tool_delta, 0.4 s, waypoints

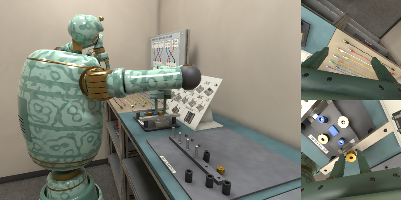R 55 297 966, 0 100 -1, 100 0 -6, 31. L -305 115 1269, 16 98 13, -65 0 76, 110. Base. Camera 388, 0 24 97, 100 0 0

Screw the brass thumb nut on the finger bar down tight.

R499500500500500403500 L500500500 B500500500
